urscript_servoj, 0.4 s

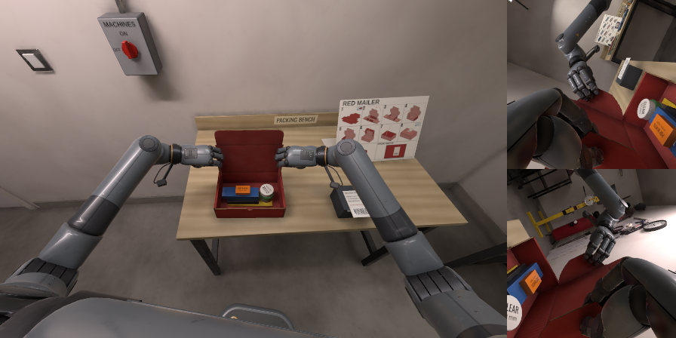R joints 25 27 -21 94 88 -61 -87, 599 -27 201, 42 48 -77, -23 88 42, 0, tips 17 37 123, 24 53 124, 6 54 123, -13 55 121. L joints 6 43 -5 106 98 -59 -88, 566 204 204, 52 -36 -77, 2 91 -41, 0, tips 17 -38 123, 24 -55 124, 6 -53 124, -13 -52 121. Torso joints 772. Base. Head 8 50. Camera 128 11 722, 64 9 -77, 14 -99 0
servoj([0.4345, 0.4674, -0.3629, 1.6464, 1.5381, -1.0606, -1.5140]) # right
rq_move(255) # right
set_thumb([0.017, 0.037, 0.123]) # right
set_index([0.024, 0.053, 0.124]) # right
set_middle([0.006, 0.054, 0.123]) # right
set_ring([-0.013, 0.055, 0.121]) # right
servoj([0.1112, 0.7445, -0.0872, 1.8480, 1.7060, -1.0277, -1.5429]) # left
rq_move(255) # left
set_thumb([0.017, -0.038, 0.123]) # left
set_index([0.024, -0.055, 0.124]) # left
set_middle([0.006, -0.053, 0.124]) # left
set_ring([-0.013, -0.052, 0.121]) # left
set_torso([0.772])
set_base([0.000, 0.000, 0.0000])
set_head([0.1399, 0.8714])

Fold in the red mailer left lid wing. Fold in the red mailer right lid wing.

servoj([0.2624, 0.4718, -0.3474, 1.7692, 1.5385, -0.9869, -1.7054]) # right
set_thumb([0.018, 0.046, 0.121]) # right
set_index([0.024, 0.050, 0.122]) # right
set_middle([0.006, 0.052, 0.122]) # right
set_ring([-0.013, 0.049, 0.118]) # right
servoj([-0.0152, 0.7080, -0.0522, 1.8962, 1.7484, -1.0439, -1.7975]) # left
set_thumb([0.019, -0.047, 0.120]) # left
set_index([0.024, -0.050, 0.123]) # left
set_middle([0.006, -0.052, 0.123]) # left
set_ring([-0.013, -0.046, 0.118]) # left
set_base([0.000, 0.000, 0.0001])
